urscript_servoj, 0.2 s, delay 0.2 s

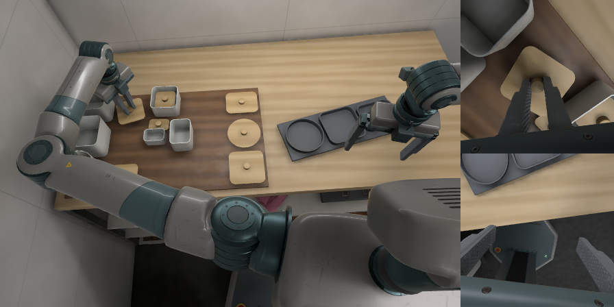R joints 99 24 -76 133 -72 97 -69, 382 -59 224, 0 0 -100, 0 -100 0, 128. L joints 69 86 -73 82 89 -86 67, 469 721 61, 0 0 -100, 95 -32 0, 20. Torso joints 696. Base. Camera -28 209 922, 42 13 -90, 22 -97 -4
servoj([1.7246, 0.4135, -1.3212, 2.3153, -1.2550, 1.7000, -1.2013]) # right
rq_move(0) # right
servoj([1.1981, 1.4965, -1.2680, 1.4359, 1.5525, -1.4937, 1.1764]) # left
rq_move(215) # left
set_torso([0.696])
set_base([0.000, 0.000, 0.0000])

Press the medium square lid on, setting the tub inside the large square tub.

servoj([1.7183, 0.4142, -1.3259, 2.3181, -1.2637, 1.6980, -1.2011]) # right
servoj([1.2972, 1.4384, -1.2035, 1.5033, 1.5286, -1.6587, 1.1704]) # left
rq_move(255) # left
set_torso([0.699])
set_base([0.000, 0.000, 0.0001])
